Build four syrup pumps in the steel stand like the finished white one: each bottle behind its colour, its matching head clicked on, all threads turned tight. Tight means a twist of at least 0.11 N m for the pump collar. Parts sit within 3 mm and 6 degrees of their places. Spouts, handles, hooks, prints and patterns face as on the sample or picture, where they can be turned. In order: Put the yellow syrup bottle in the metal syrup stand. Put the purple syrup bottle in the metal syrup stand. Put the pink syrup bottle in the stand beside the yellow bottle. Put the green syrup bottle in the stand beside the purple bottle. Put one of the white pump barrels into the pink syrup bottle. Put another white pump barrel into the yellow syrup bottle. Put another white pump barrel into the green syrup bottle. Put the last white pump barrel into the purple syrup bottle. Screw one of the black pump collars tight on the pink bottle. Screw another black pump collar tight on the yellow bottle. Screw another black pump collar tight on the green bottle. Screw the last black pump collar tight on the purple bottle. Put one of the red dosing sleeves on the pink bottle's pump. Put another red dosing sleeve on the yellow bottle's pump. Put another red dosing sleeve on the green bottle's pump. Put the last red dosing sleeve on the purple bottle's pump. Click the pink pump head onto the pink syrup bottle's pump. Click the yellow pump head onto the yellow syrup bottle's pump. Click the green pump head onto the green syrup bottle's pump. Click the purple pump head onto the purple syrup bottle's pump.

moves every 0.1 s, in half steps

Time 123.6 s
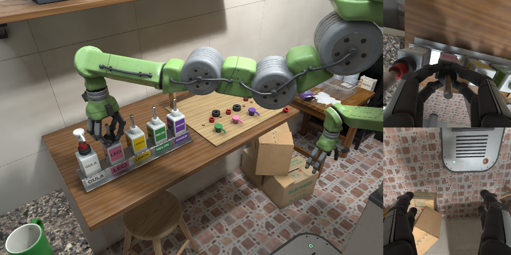C536 R643720483500600500416500446126t518426647i518574647m482574647r482426647e683622428 L435636426500600500565500576016t520516645i518484645m482487645r482515645e511574410

Lr500500499
Lt499500500
L504498499500488500500t499503500i500498500m500497500r500502500
L504498499500468500500m500496500
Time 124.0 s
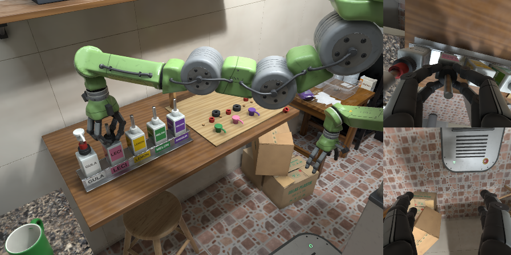C536 R643720483500600500416500446126t518426647i518574647m482574647r482426647e683622428 L435636426500600500563500578019t519518645i518483644m482486644r482515644e511574410

L504496499500442500500i500498500m500497500r500503500
L504496499500416500500t500500501m500499500r500501500
L504498499500398502500t500498500
L504500499500394502500
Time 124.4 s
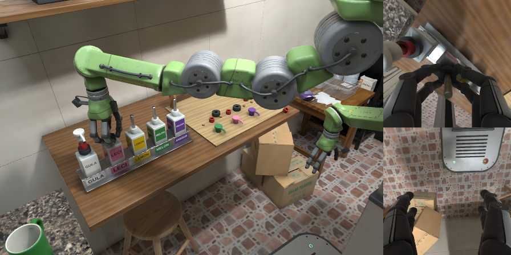C536 R643720483500600500416500446126t518426647i518574647m482574647r482426647e683622428 L436636426500600500511500599023t519520645i518481644m482483644r482518644e511577410

L504498499500394500500
L504498499500394500500m500501500
L502496500500392500500
L502498500500394500500t500501500m500499500r500501500
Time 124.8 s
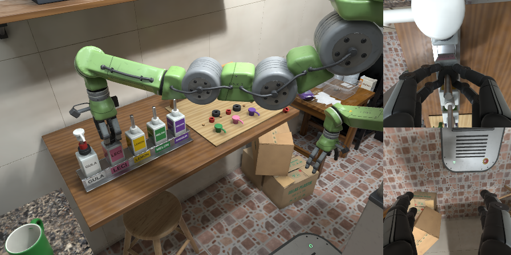C536 R643720483500600500416500446126t518426647i518574647m482574647r482426647e683622428 L436636426500600500438500578021t519518645i518481644m482484644r482518644e511581410

L504496497500394500500
L504498499500394500500
L504498499500394500500
L504498499500394500500
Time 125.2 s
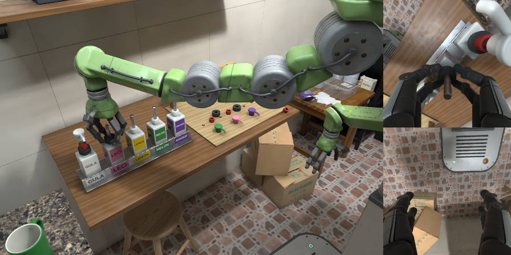C536 R643720483500600500416500446126t518426647i518574647m482574647r482426647e683622428 L436636426500600500401500512022t519519645i518481644m482483644r482519645e511583410

L504498499500394500500t500501501i500499501m500497501r500502501
L502496500500394500500t500502502i500497502m500496502r500503502
L502496500500392500500m500496502
L504498499500394500500t500502501i500497501m500497502r500503501
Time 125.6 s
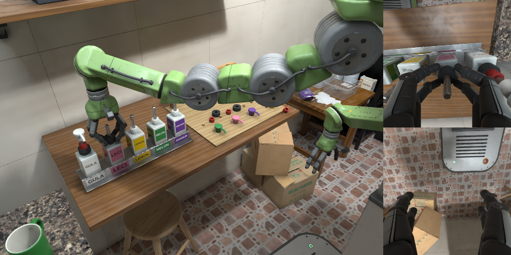C536 R643720483500600500416500446126t518426647i518574647m482574647r482426647e683622428 L435636426500600500415500447026t519521646i518479646m482480645r482520646e511585410

L504498499500394500500t500502500m500498501
L504496499500394500500m500498500r500502500
L504496499500406500500t500498499i500503499m500503499r500497499
L504498499500430500500t500490497i500513496m500513496r500487496
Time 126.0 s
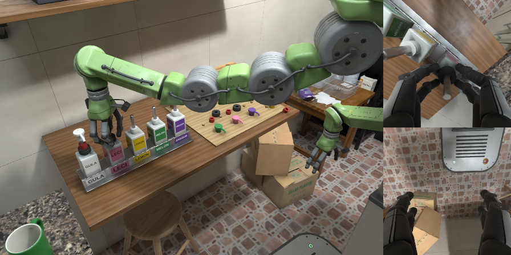C536 R643720483500600500416500446126t518426647i518574647m482574647r482426647e683622428 L436636426500600500484500401029t519523646i518477646m482478646r482523646e510586410

L504498499500456500500t500498500i500503500m500503500r500497500
Lt500491497i500513496m500513496r500487496
L502496498500496500500t500505502i500494502m500494502r500506502
Lt500504501i500494502m500494502
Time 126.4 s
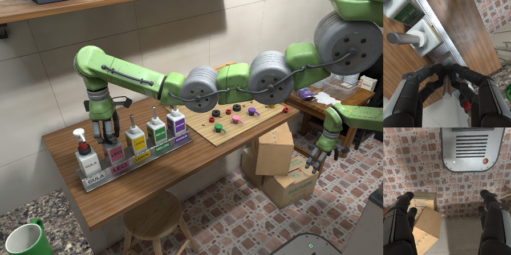C536 R643720483500600500416500446126t518426647i518574647m482574647r482426647e683622428 L436636426500600500503500400015t519517645i518485644m482485645r482515645e510586410

Lt500496499i500506498m500506498r500493498
L504498499t500485494i500521491m500522491r500478491
Lt500478490i500532484m500532484r500468484
Lt500500501i500501500m500501500r500499500
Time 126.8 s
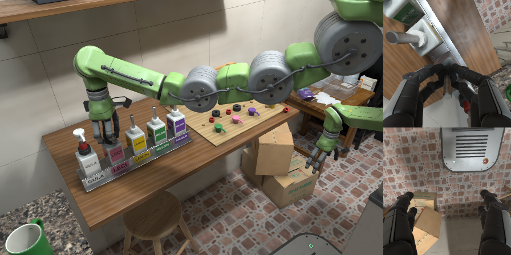C536 R643720483500600500416500446126t518426647i518574647m482574647r482426647e683622428 L436636426500600500503500400012t519515644i518487644m482488644r482514644e510586410

Lt499493498i500511496m500511496r500488495
Lt499485494i500522490m500522490r500477489
L504498499500512500500t499481491i500526487m500526487r500472486
L504498499500532500500r500473486
L504498499500558500500
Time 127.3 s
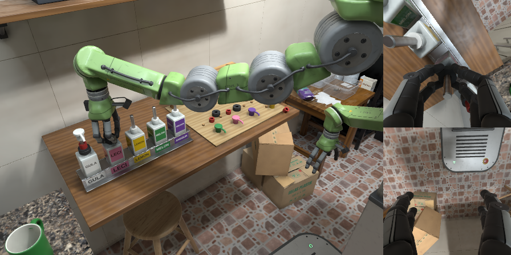C536 R643720483500600500416500446126t518426647i518574647m482574647r482426647e683622428 L436636426500600500493500400011t519514645i518487644m482488644r482513644e510586410

L504498499500584500500t499483492r500474487
L504496499500598500500
L504496499500602500500
L504498499500604500500
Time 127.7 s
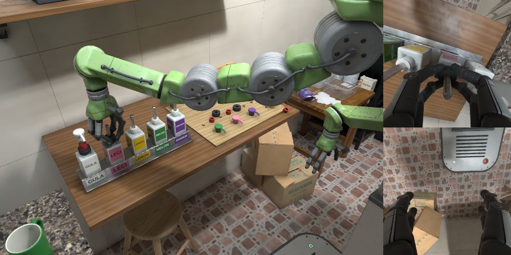C536 R643720483500600500416500446126t518426647i518574647m482574647r482426647e683622428 L436636426500600499433500426011t519514645i518487644m482488644r482513645e510585410

L504498499500606500500
L504496499500604500500
L504496499500604500500
L504498497500604500500
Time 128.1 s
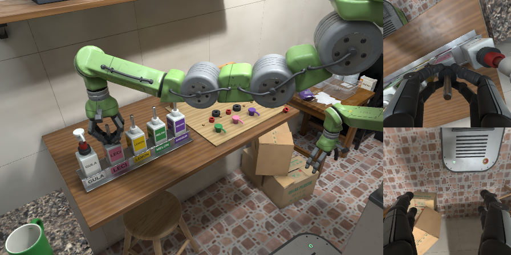C536 R643720483500600500416500446126t518426647i518574647m482574647r482426647e683622428 L436636426500600499400500494011t519514645i518487644m482488644r482513645e511583410

L504498497502604500500
L504496499502606500500
L504496499500604500500
L504498499500604500500
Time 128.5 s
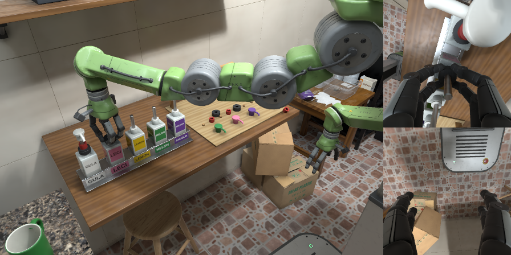C536 R643720483500600500416500446126t518426647i518574647m482574647r482426647e683622428 L436636426500600500424500565011t519514645i518487644m482488644r482513645e511581410

L504498499500604500500
L504498499500598500500
L504496499500588500500
L504496499500572500500
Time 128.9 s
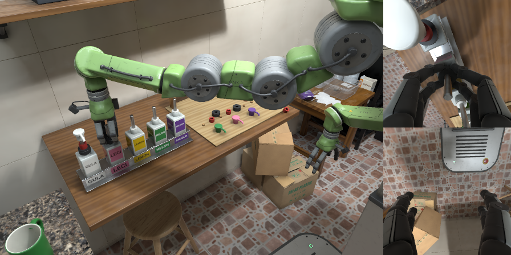C536 R643720483500600500416500446126t518426647i518574647m482574647r482426647e683622428 L436636426500600499485501599011t519514645i518487644m482488645r482513645e511578410

L504496499500550500500
L504496499502538500500
L504496499502536500500
L504496499500536500500
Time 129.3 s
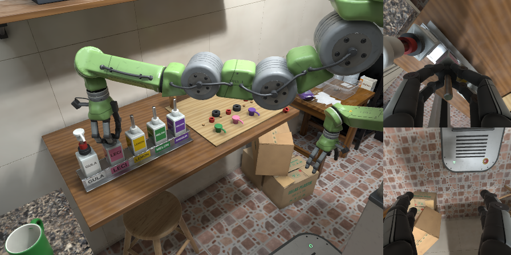C536 R643720483500600500416500446126t518426647i518574647m482574647r482426647e683622428 L436636426500600500514500599011t519514645i518487644m482488644r482513645e511577410

L502496500500536500500
L502496500500536500500
L504498499500536502500i500526486m500522488r500474486
L502496500500536502500
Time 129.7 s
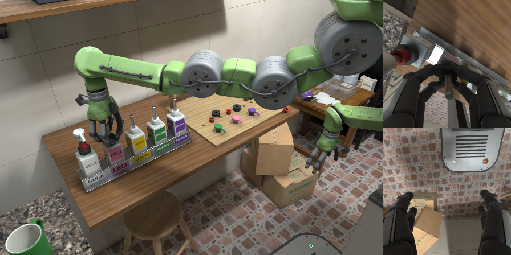C536 R643720483500600500416500446126t518426647i518574647m482574647r482426647e683622428 L436636425500600500542500591010t521513644i518486644m482491644r482512644e512576410

L502496500500536500500t497484492i501527486m501519489
L502496502500528500500
L502496502500516500500
Li501528486m501518490r501476487
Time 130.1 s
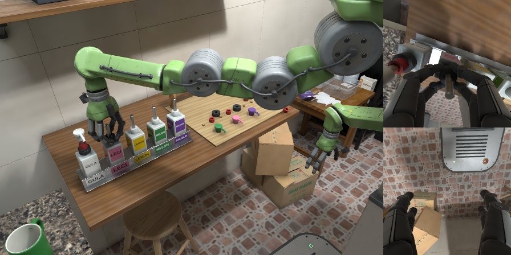C536 R643720483500600500416500446126t518426647i518574647m482574647r482426647e683622428 L436636425500600500557500582010t521512644i518486644m482492644r482511644e511575410

hold
Li501528486m501517491r501476487
Lt498492497i501515494m501509496r501487495
Lt500499500i500501500m500500499r500499500
Lt500501500i500499500m500499500r500501500
Lt499502500i500499500m500498500r500501500
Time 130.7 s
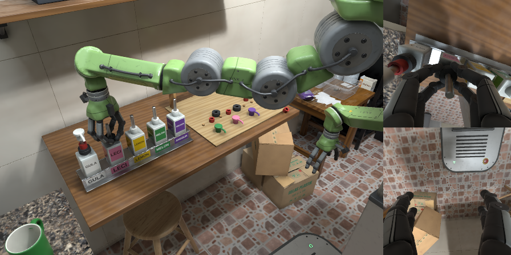C536 R643720483500600500416500446126t518426647i518574647m482574647r482426647e683622428 L436636426500600500558500582013t523513645i518484645m482491644r482513645e511574410

Lt499503500i500499500m500498500r500501500
Lt499503500i500499500m500497500r500502500
Lt498508500i500494500m500488501r500508500
Lt497510501i500492501m500485502r500510501
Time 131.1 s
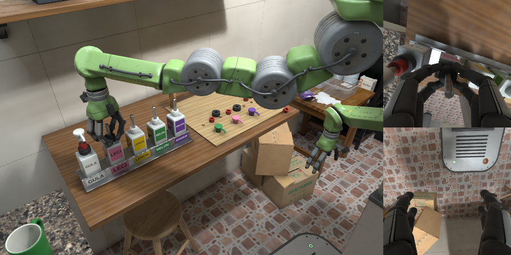C536 R643720483500600500416500446126t518426647i518574647m482574647r482426647e683622428 L435636426500600500558500581022t521519645i518480645m482485644r482517645e511574410

Lt497510502i500494501m500484502r500510501
Lt498503502i500498501m500493502r500505501
Lm500499501r500501501
Lt500498500
hold
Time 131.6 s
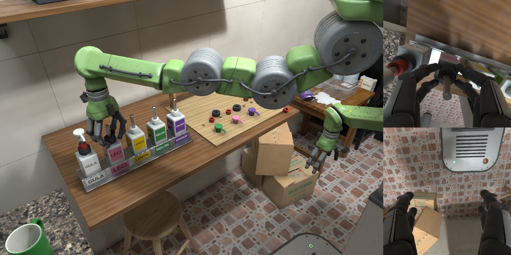C536 R643720483500600500416500446126t518426647i518574647m482574647r482426647e683622428 L435636426500600500558500581032t519524647i518477646m482475647r482524646e511574410

hold
L504476499
L504454499
Re500498500 L504436499e498482500
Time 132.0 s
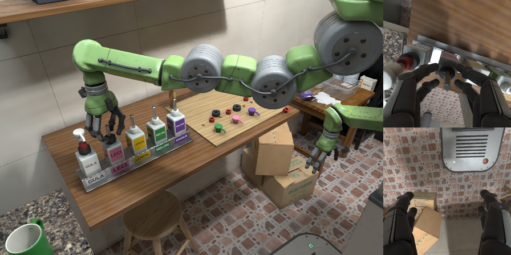C536 R643720483500600500416500446126t518426647i518574647m482574647r482426647e683622428 L436630426500600500558500581031t519524646i518477646m482476646r482524647e511572410

L506430499500498500500t500501500i500498500m500499500r500501500e496482501
L511430504500492500500
L520434513500486500500
L541446528500476500500m500499500r500501500
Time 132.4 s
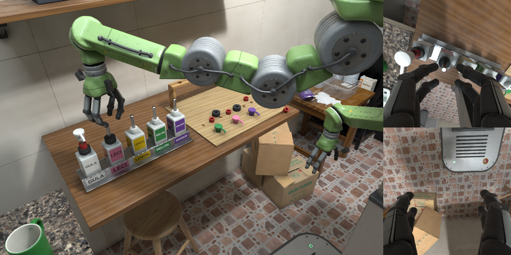C536 R643720483500600500416500446126t518426647i518574647m482574647r482426647e683621428 L437618427500600500554500584033t519525647i518475647m482476647r482524647e512568411

L559456544500468500500
L577470555500460498500
L588482564500452498500
L591494568500448498500
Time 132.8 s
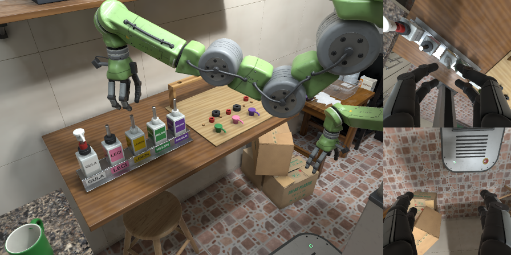C536 R643720483500600500416500446126t518426647i518574647m482574647r482426647e683621428 L454611440499600500523500597034t519525647i518475647m482475647r482525647e523571415

L591502570500444498500
L591510570500440498500e558522524
L591514570500436498500e558518522
L591518568500434498500e557516518
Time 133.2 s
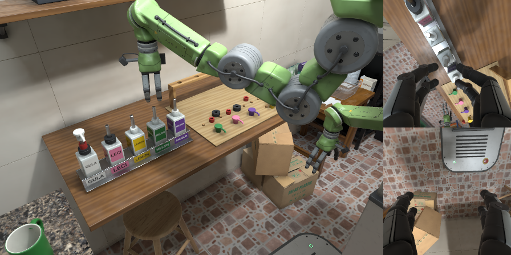C536 R643720483500600500416500446126t518426647i518574647m482574647r482426647e683621428 L472613455499600500479500598034t519525647i518475647m482475647r482525647e535576420

L591520568502432498500e555518516
L591522568502430498500e551522517
L591524568500430498500e549522519
L588526566500430498500
